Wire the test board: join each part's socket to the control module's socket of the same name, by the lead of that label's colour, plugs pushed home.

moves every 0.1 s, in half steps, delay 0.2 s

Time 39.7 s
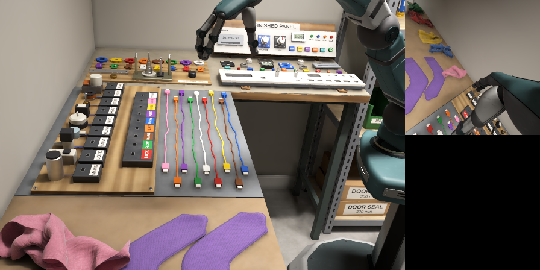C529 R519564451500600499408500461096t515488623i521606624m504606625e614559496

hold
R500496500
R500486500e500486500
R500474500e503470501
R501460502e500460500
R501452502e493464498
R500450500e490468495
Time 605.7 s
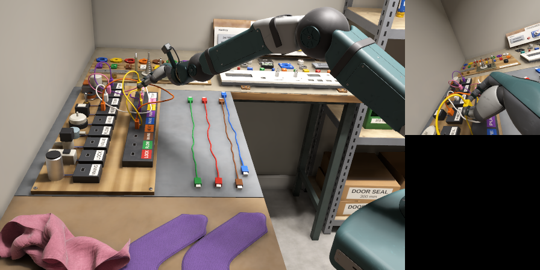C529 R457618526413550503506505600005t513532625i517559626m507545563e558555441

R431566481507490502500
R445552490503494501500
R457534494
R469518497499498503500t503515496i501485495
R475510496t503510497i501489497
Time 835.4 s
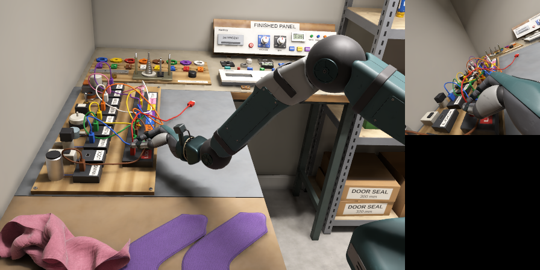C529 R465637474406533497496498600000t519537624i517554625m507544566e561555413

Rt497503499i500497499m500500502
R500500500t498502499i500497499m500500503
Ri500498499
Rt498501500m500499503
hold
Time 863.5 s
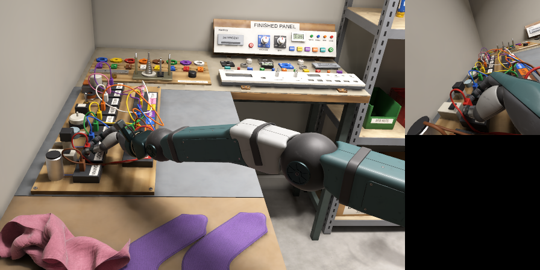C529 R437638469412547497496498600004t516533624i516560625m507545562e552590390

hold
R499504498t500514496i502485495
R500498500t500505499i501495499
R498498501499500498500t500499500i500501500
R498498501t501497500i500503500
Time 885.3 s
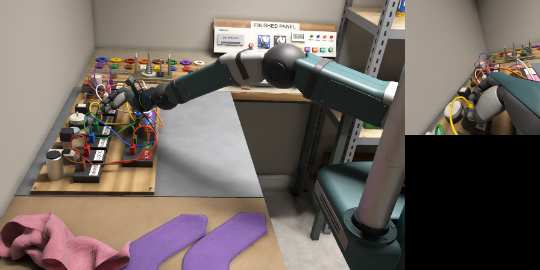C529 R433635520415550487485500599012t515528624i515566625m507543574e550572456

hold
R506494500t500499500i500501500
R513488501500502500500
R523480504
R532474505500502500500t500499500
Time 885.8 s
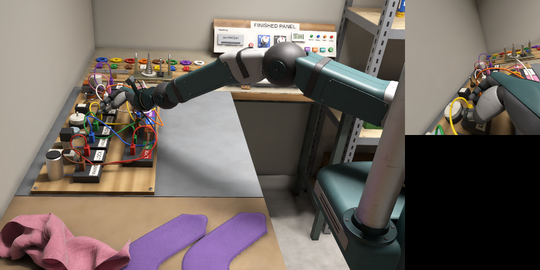C529 R434634520414550487485500599013t515527624i515567625m507544575e551570456

R549462505500504500500
R570452504500506500500
R585448501500506500500
R592450496500508500500
R596454495500508500500
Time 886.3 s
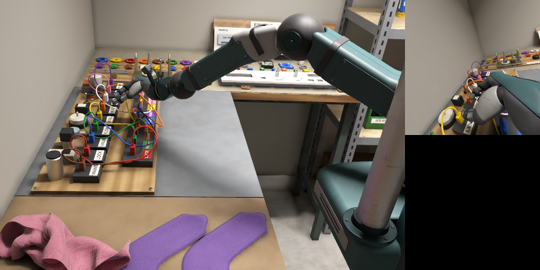C529 R449624522414550491490500599014t515527624i515567625m507544575e558550456

R597454492499508498500
R599454491499508498500
R598456489497508497500
R594462483490508489500
R584470473481506477500
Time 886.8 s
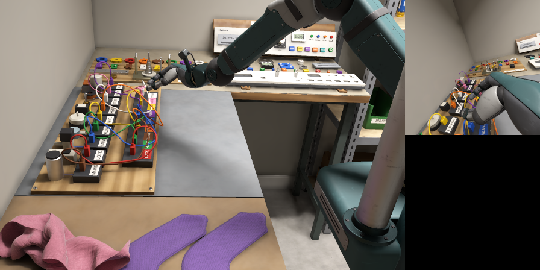C529 R476611520414550498498500600014t515527624i515567625m507544575e574529450

R560486465475502467500
R536502459468498460500
R521510458466496459500
R519510459468496459500
R517508466472496465500
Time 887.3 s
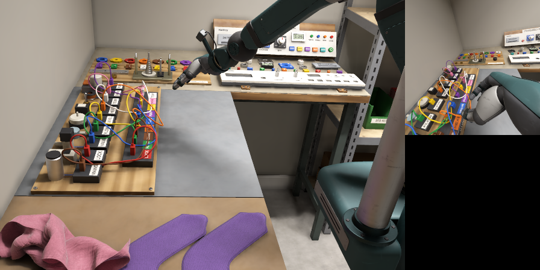C529 R490609511428569487502521598014t515527624i515567625m507544575e584519443

R511506472479496472500
R505504483487498483500
hold
hold
hold
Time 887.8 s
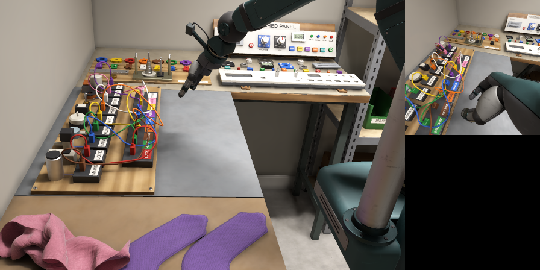C529 R494611504447579470507539592014t515527624i515567625m507544575e583518442

hold
hold
hold
hold
hold
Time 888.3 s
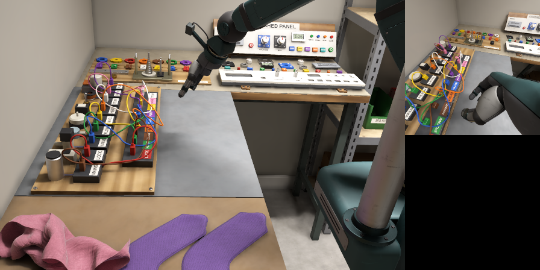C529 R494611504447579470506539592014t515527624i515567625m507544575e583518442

hold
hold
hold
hold
hold
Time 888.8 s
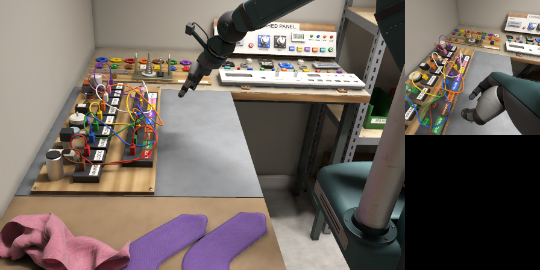C529 R494611504447579470506539592014t515527624i515567625m507544575e583518442

done
